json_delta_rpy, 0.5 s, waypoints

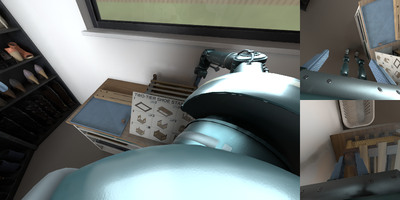R 312 -737 205, 0 0 -100, -59 81 0, 28. L 526 169 496, 0 0 -100, 0 -100 0, 110. Base. Head -42 47. Camera 89 -53 673, 51 -46 -73, -67 -74 0

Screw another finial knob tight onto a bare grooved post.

{"right": {"position": {"x": 0.4, "y": -0.1, "z": 0.2}, "rotation": {"roll": 0.1, "pitch": 0.4, "yaw": -60.2}, "grip": 0.00}, "left": {"position": {"x": 0.0, "y": 0.3, "z": -0.2}}, "base": {"forward": 0.1, "left": 0.1, "turn_left": 0.0}}
